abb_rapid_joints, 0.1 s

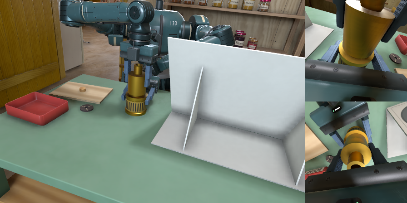R joints 105 28 -94 82 -77 96 -94, 515 -130 116, 0 0 -100, 53 85 0, 62. L joints 97 -1 -117 101 9 -72 -65, 522 -132 53, 90 -36 -25, -38 -93 0, 74. Torso joints 261. Base. Camera 1154 -183 364, -88 15 -45, 13 99 9
T_ROB_R: MoveAbsJ [105.4,28.3,-93.5,81.6,-77.0,95.7,-94.1], vmax, fine, tool0;
T_ROB_R: g_MoveTo 62.1;
T_ROB_L: MoveAbsJ [97.2,-0.7,-117.5,101.1,9.3,-72.3,-64.5], vmax, fine, tool0;
T_ROB_L: g_MoveTo 74.4;
Set_torso [261.1];
Set_base [0.0,0.0,0.0];

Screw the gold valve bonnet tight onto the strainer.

T_ROB_R: MoveAbsJ [106.9,27.9,-96.1,81.7,-75.6,94.5,-66.2], vmax, fine, tool0;
T_ROB_R: g_MoveTo 53.5;
T_ROB_L: MoveAbsJ [97.1,-0.6,-117.5,101.1,9.1,-72.4,-64.4], vmax, fine, tool0;
T_ROB_L: g_MoveTo 63.0;
